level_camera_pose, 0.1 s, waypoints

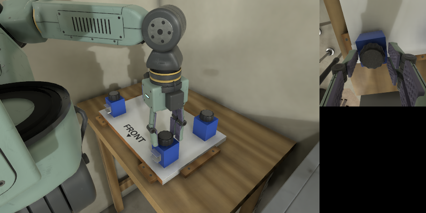R 9 310 354, 0 100 0, 88 0 48, 49. Base. Camera 410, -1 54 84, 100 2 0
R502577339500600500588500548049 B500500500

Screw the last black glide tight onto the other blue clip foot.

R502577338500600500583500555032
